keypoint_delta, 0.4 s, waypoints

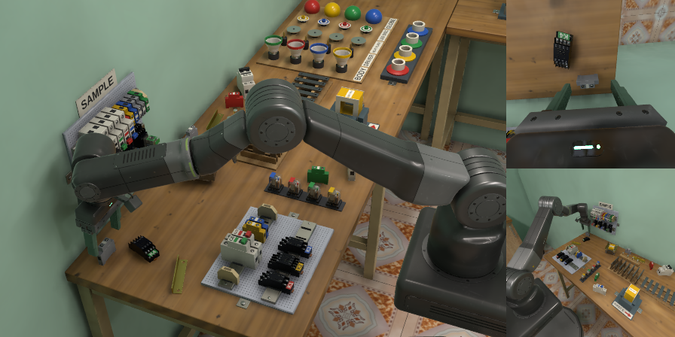R -350 983 995, -9 99 4, -40 0 -92, 76. Base. Camera 1058, -2 63 78, 100 3 0

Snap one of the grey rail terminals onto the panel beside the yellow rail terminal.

R496555504498500501500500500 B500500500
